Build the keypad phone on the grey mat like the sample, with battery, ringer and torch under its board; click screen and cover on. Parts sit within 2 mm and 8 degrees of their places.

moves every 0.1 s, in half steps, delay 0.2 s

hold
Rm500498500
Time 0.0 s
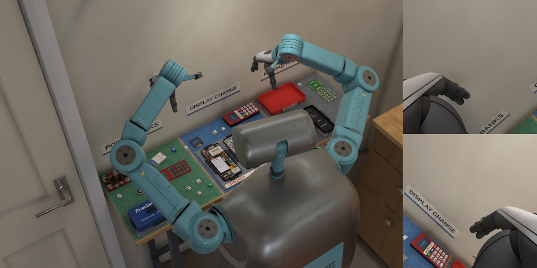C548 R542816600500600500446500584096t515488623i521606624m504606625e619804575 L457807567500600500554500416096t515512623i521394624m504394625e436789488

Ri498500500m500481499
Ri496500500m500456485
Ri495500500m501444462
Ri496500500m502457456
Rm502480467
hold
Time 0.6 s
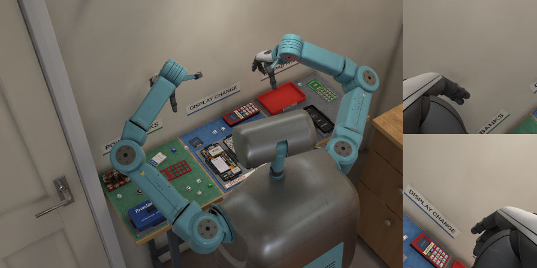C548 R542816600500600500446500584077t515488623i517605624m505554601e619804575 L457807566500600500554500416096t515512623i521394624m504394625e436789488

Rm501498493
Ri499497501m500500495
R504502501500502500500t500506501i500489501 L500498500
R509508504500506500500t500511502i500484500 L500494500
R522516512500514500500t500512501i500487497 L500490492
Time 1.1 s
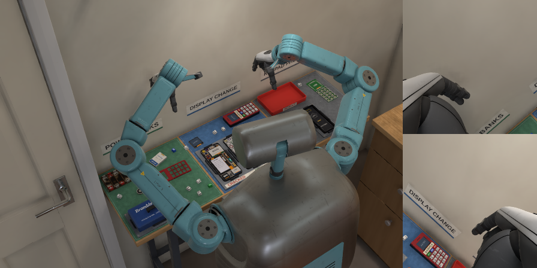C548 R542816600500600500446500584071t515488623i515604624m506543575e619804575 L457807566500600500554500416096t515512623i521394624m504394625e436789488

R535526517500522500500t500511500i500489490 L500486482
R546534522502528500500t500510494i501488483 L501488463
R557540529502534500500t500511488i501489486 L502494443
R562546532502538500500t500512483i501490492 L500504426e463500452
R565546531502540500500t501510486i501490498 L501514414e458494436
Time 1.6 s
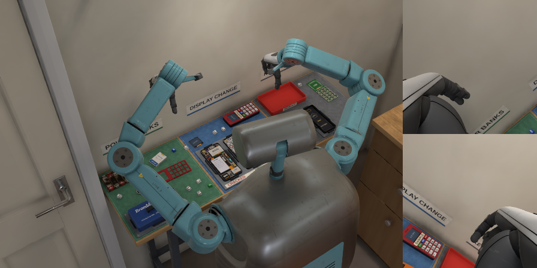C548 R550823604500600501462499593041t516506622i516579612m506544574e624806573 L458804561500600500554500416096t515512623i521394624m504394625e435788486

R565546531502540500500t501511492i501488500 L500520416e464494437
R563548528500540498500t501510497i501490500 L500520426
R563548528500540498500t501512499i501495500 L501516447
R566548527502540500500i501497500 L500512465e486500472
R569546521502540500500t501506500i500498500 L500508482e494494482
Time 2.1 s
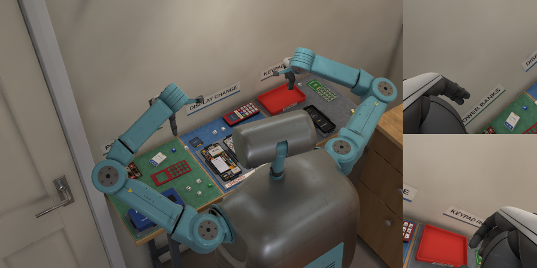C548 R567835613500600502498498600017t517523606i517564608m506544574e634811568 L458808541500600501554501416096t515512623i521394624m504394625e425788471

R568546517502540499500t500499500i500498499
R567548513502540499500t500503498i501491496m500500498 L500500500
R567548511502540499500t500499500i500500499m500499500
R570546509500540498500t500502499i500498499m500499500
R572546508500540498500t500501501i499504502m500500501
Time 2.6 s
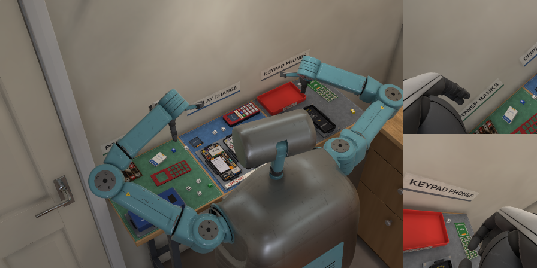C548 R585848618501600503534496594006t517530606i518559606m506544573e641814563 L458810537500600500554500416096t515512623i521394624m504394625e424788467

R570546507502540499500
R570548507502540499500
R570548507500540498500
R570546509500540498500
R568546509500540498500
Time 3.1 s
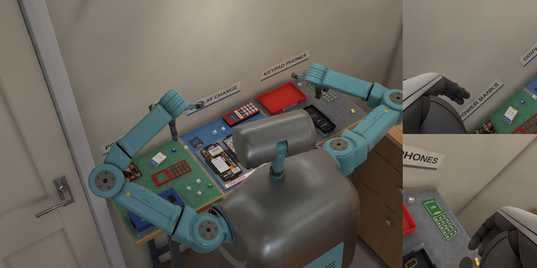C548 R604860621503600504566495575006t517532606i518562608m506543574e646816558 L459810537500600500554500416096t515512623i521394624m504394625e424788467

R570546507502540499500
R570546507502538499500
R570546507500538498500
R568548507500538498500
R566548508500538498500
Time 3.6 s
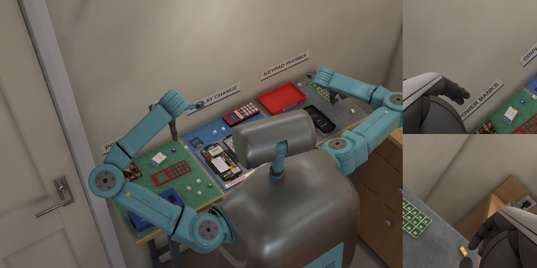C548 R623872623505600503588494546006t517532606i518562608m506543574e647817556 L459810537500600500554500416096t515512623i521394624m504394625e424788467

R556544508500532498500
R542538504500524498500
R528530503500516498500
R514520501500508500500
R504512501
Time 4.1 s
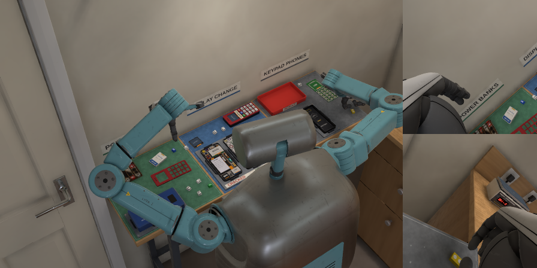C548 R637884625507600501598493519006t517532606i518562608m506543574e645820558 L459810537500600500554500416096t515512623i521394624m504394625e424788467

hold
hold
R500500500
R498504500
R498508500500502498500
R496514499
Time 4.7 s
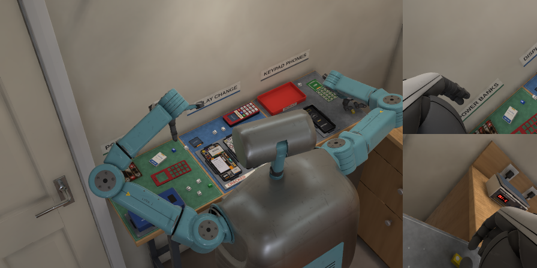C548 R638886625507600501598493517006t517532606i518562608m506543574e645821559 L459810537500600500554500416096t515512623i521394624m504394625e424788467

R498516500
R498514500502500500500
R500510500
hold
hold
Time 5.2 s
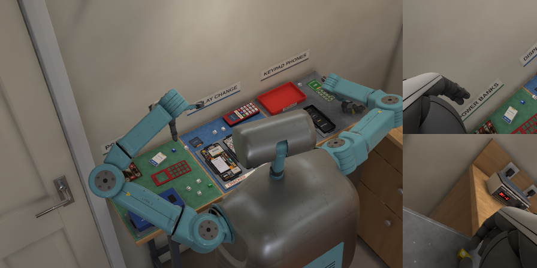C548 R638890625508600502598492516006t517532606i518562608m506543574e644822559 L459810537500600500554500416096t515512623i521394624m504394625e424788467

Rt500503500i500497500
Rt500505500i500495500
hold
Ri501495500
Rt500497500i500499500
Rt501500498i501497498m500500499
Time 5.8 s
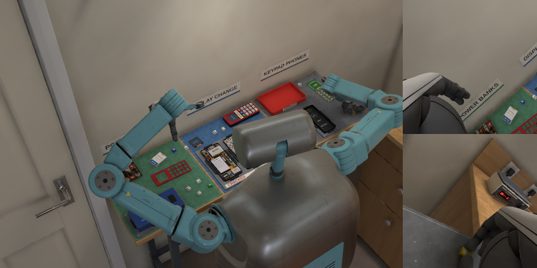C548 R638890625508600502598492516001t517535607i518558608m506543574e644822559 L459810537500600500554500416096t515512623i521394624m504394625e424788467

Rt501501498i501497497m500500497
Rt501503498i501496498
Rt500503499m500500497
Rm500500497
Rm500500497
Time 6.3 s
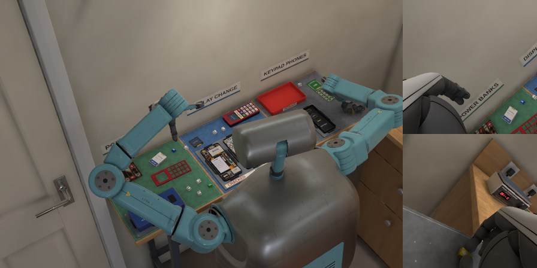C548 R638890625508600502598492516001t518534606i519557607m506543571e644822559 L459810537500600500554500416096t515512623i521394624m504394625e424788467

Rm500500497
R500496500
R498490500500498500500m500500497
R494484500500494500500
R490482500500488498500
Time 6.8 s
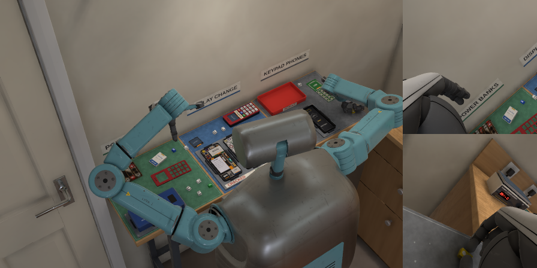C548 R638889625508600502598492516001t518534606i519557608m506543567e644822559 L459810537500600500554500416096t515512623i521394624m504394625e424788467

R485482500500480498500m500501499
R479484501500472498500
R472486503500466498500
R470490503500462498500
R468492502503462497500
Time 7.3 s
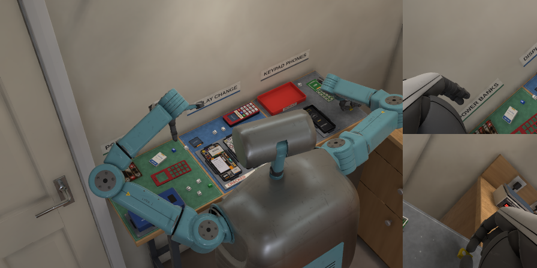C548 R634885625509600504594490533002t518534606i519557608m506544565e646820557 L459810537500600500554500416096t515512623i521394624m504394625e424788467

R468492502503462497500
R468494502502460499500
R470494503502460499500
R471494501502462499500
R469494501502462499500
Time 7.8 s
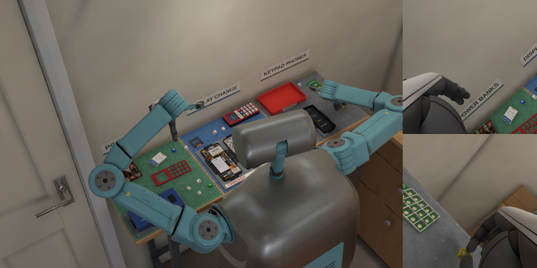C548 R626883626509599509576487564002t518534606i519557608m506544565e649818554 L459810537500600500554500416096t515512623i521394624m504394625e424788467

R468494502502460499500
R470494503502460499500
R472496503504462499500
R470496503504462499500
R471496501504460501500
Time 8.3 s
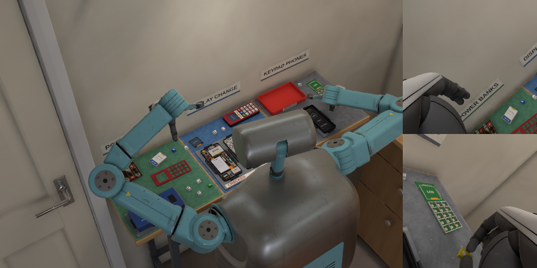C548 R617881627507599514548484586002t518534606i519557608m506544565e653816550 L459810537500600500554500416096t515512623i521394624m504394625e424788467

R471496501502460500500e511498482 Le500498500
R470496503504462501500
R468496504504462501500
R471498501504460499500
R472498503504460501500
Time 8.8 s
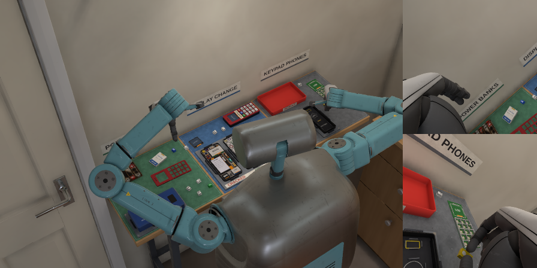C548 R609880627501598519515481597002t518534606i519557608m506544565e655814546 L459810537500600500554500416096t515512623i521394624m504394625e424788467

R472498503504462501500
R470498503504462501500
R470498503503460503500
R472500503501460502500
R474502504502464500500
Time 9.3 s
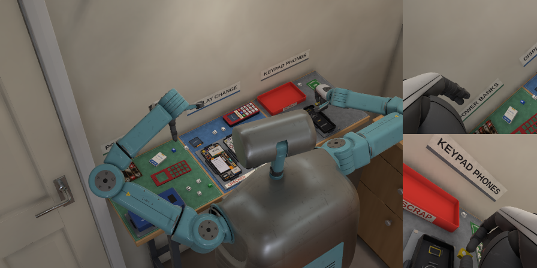C548 R601880628494597522480477595002t518534606i519557608m506544565e656813544 L459810537500600500554500416096t515512623i521394624m504394625e424788467

R474506504504466501500
R479510503501472502500
R485510502501480502500
R492510500502490500500
R496510499500496500500
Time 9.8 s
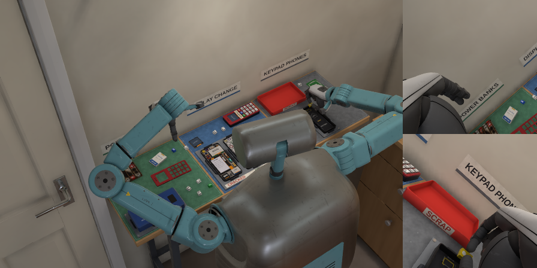C548 R594881629485597520453475585002t518534606i519557608m506544565e655814546 L459810537500600500554500416096t515512623i521394624m504394625e424788467

R500506500500498500500
hold
hold
hold
R498504500500502498500
R499508498501502494500
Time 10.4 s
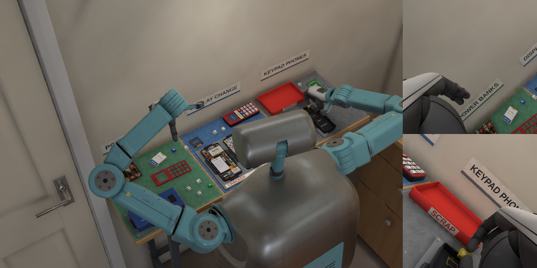C548 R594882629485597520450475583002t518534606i519557608m506544565e655814547 L459810537500600500554500416096t515512623i521394624m504394625e424788467

R497512497504504491500
R497514497507506489500
R497514497506504491500
R499512498504504493500
R498508500t500504498i500497499
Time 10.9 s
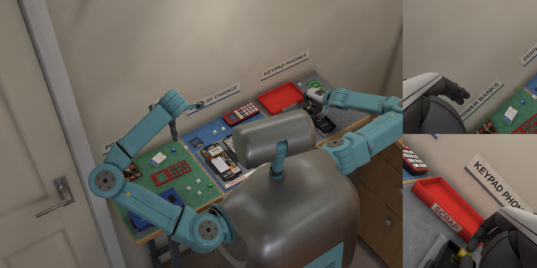C548 R593885628491597524451475583002t518534606i519557608m506544565e654815548 L459810537500600500554500416096t515512623i521394624m504394625e424788467

R498506500
R500504498
R501502496
R501502496
hold
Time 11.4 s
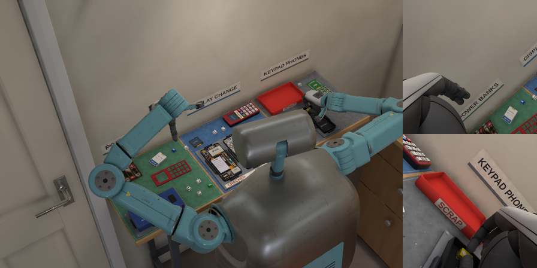C548 R593887628494597525452475584002t518534606i519557608m506544565e654816548 L459810537500600500554500416096t515512623i521394624m504394625e424788467

hold
Rt500503499i500498499
Rt500501500i500499500
Rt500499500i500501500
Rt500498500
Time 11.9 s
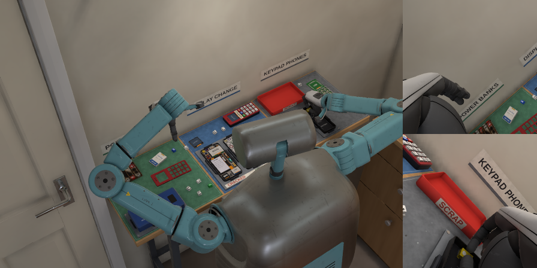C548 R593887628494597526452475584001t518534606i518557608m506544565e654816548 L459810537500600500554500416096t515512623i521394624m504394625e424788467

Rt500497500i500503500
Rt500498500
Rt500499500
Rt500501500
Ri499501500
hold
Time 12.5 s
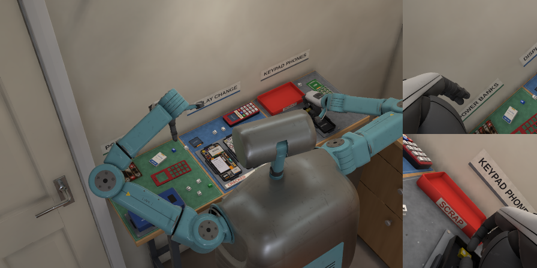C548 R593887627494597525452475584005t518532606i518560608m506544565e654816548 L459810537500600500554500416096t515512623i521394624m504394625e424788467

hold
R498496500i500501500 L500496500
R494490499 L497492497
R483482496500498500500i500501500m500499503 L489488487
R467478492t500497500i500503500m500499505 L480488472
R441476487498496500500t500492501i499508500m500499507 L469494451
R418476482496494499500t499487500i498513499m500500506 L461500435
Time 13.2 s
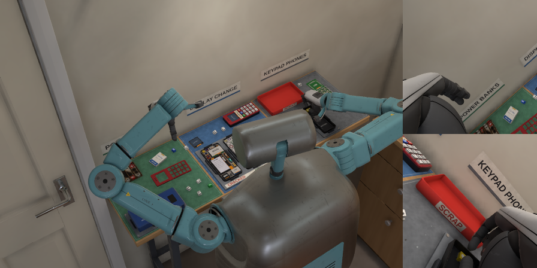C548 R592885627494597525451475584005t518533606i518561608m506544565e654815548 L458808536500600500554500416096t515512623i521394624m504394625e424787466

R402480478494494499500t499489500 L462508429
R393486473494494499500m500500502 L471512433
R389488472496494499500i500502500m500500501 L482510450
R389488474496494499500m500500501e445518556 L491506469
R389490472496494499500e434518558 L498504485
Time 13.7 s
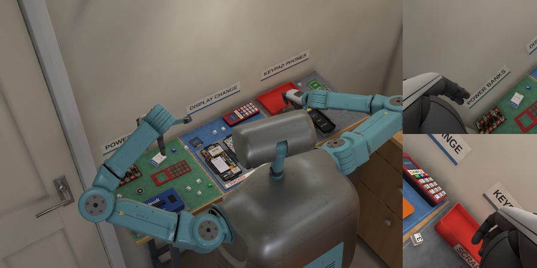C548 R570880621494597522447479582024t517520606i516574607m506543573e648819556 L449809520500600500554500416096t515512623i521394624m504394625e418792450

R390490469496492499500 L499502496
R392494461494492499500
R392494461494494499500
R393494459496494499500
R394496455496494499500e408512539
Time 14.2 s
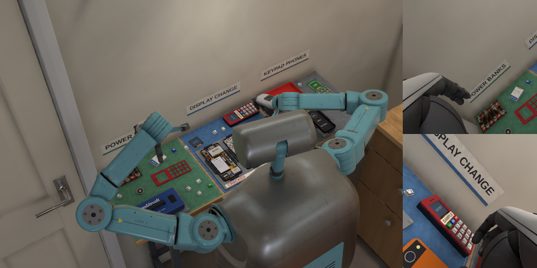C548 R541877612494598517442482579024t517519606i517574607m506543574e630825570 L448810516500600500554500416096t515512623i521394624m504394625e417793446

R394498453496494499500
R394498455496492499500
R396500455494492499500
R396502455494494499500e396508511
R394504455496494499500e394504504
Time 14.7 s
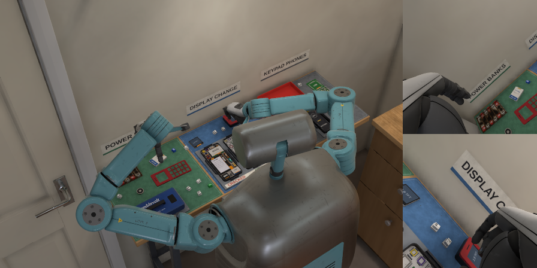C548 R513876600495599513437487577024t517519606i517574607m506543574e605830578 L448810516500600500554500416096t515512623i521394624m504394625e417793446

R394504453496492499500
R396506454496492499500
R396506455496494499500
R394508455496494499500e396502472
R394510455496494499500e398498464
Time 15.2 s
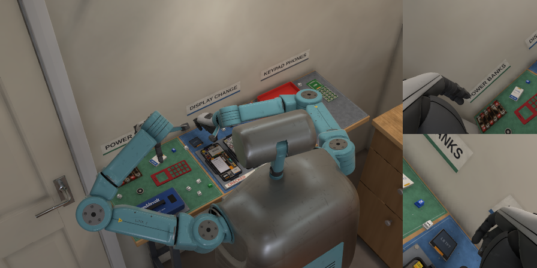C548 R486877587496600508432491573024t517519606i517574607m506543574e577832578 L448810516500600500554500416096t515512623i521394624m504394625e417793446

R396510455496494499500e400498456
R396512454496494499500e402500447
R401516457496494499500e406500439
R408518463496494499500e416500434
R427520471498494500500e433500438
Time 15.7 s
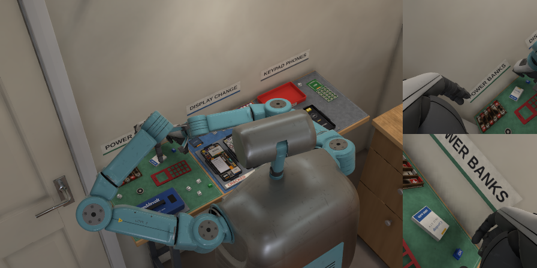C548 R458880574498600504428496570024t517519606i517574607m506543574e550832567 L448810516500600500554500416096t515512623i521394624m504394625e417793446

R447520481
R471518491500498502500
R486512497
R496506501
hold
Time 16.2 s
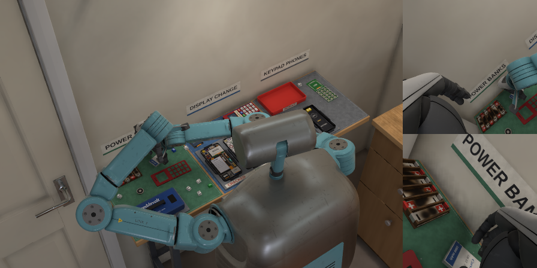C548 R441885566499600501426498567024t517519606i517574607m506543574e534832552 L448810516500600500554500416096t515512623i521394624m504394625e417793446

hold
hold
R500504500
R498510500
R496516499500498500500
R498518501
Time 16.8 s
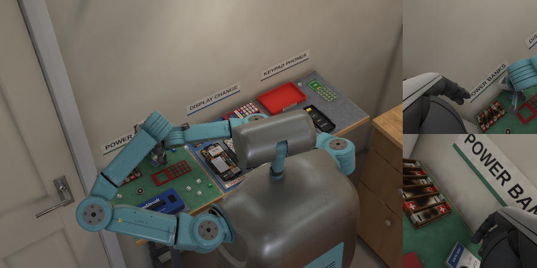C548 R441886566498600501426498567024t517519606i517574607m506543574e533833551 L448810516500600500554500416096t515512623i521394624m504394625e417793446

R498514500
R498510500
hold
hold
hold
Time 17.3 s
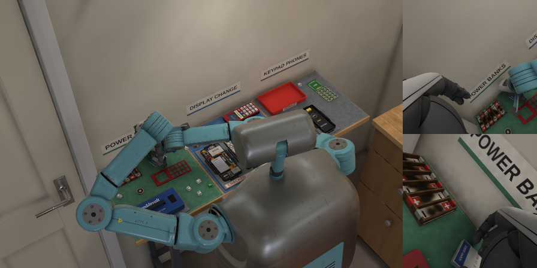C548 R440890566498600501425498566024t517519606i517574607m506543574e532834549 L448810516500600500554500416096t515512623i521394624m504394625e417793446

Rt500504500i500495500
hold
hold
Ri500495500
Rt500499500i500498500
Rt500501499i501496499m500500498
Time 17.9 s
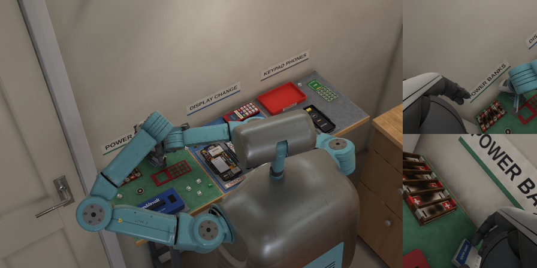C548 R440890566498600501425498566020t517522607i517570608m506543574e532834549 L448810516500600500554500416096t515512623i521394624m504394625e417793446

Rt500504498i501495497m500500497
Ri501496498m500500497
Rt500506498i501493498m500500497
Rm500500497
Rm500500497
Rm500500497
hold
R500498500m500500497
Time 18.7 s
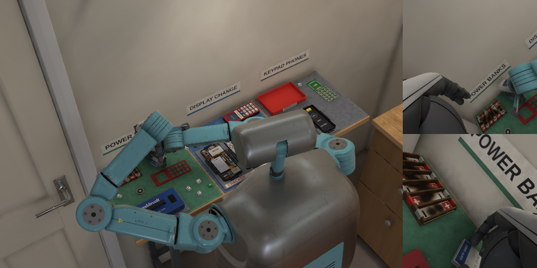C548 R440890566498600501425498566020t517522607i517570608m506543569e532834549 L448810516500600500554500416096t515512623i521394624m504394625e417793446

R500492500
R504480501500498500500m500500497
R510466502
R523462506500494500500
R543464509498490500500m500501499e550484556
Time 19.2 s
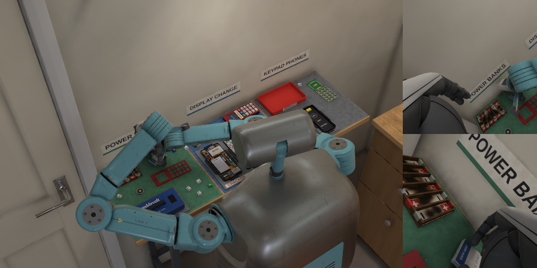C548 R440887566498600501424498565020t517522607i517570608m506544564e533834550 L448810516500600500554500416096t515512623i521394624m504394625e417793446

R568470515498486501500e574482574
R590480520498482501500
R602490521498478501500
R606494520496476501500
R608494521496474499500
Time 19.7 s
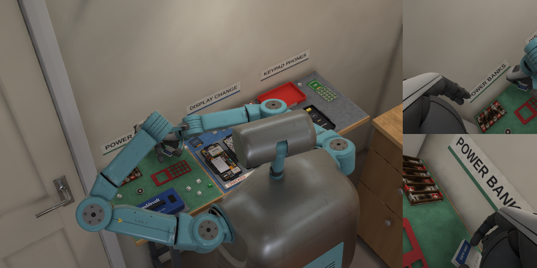C548 R457879570497600500417497556020t517522607i517570608m506544563e548830566 L448810516500600500554500416096t515512623i521394624m504394625e417793446

R610494523496474499500e618494538
R610494523496476501500e619490528
R610496523496476501500e619488517
R610496523496476499500
R610496523496476499500
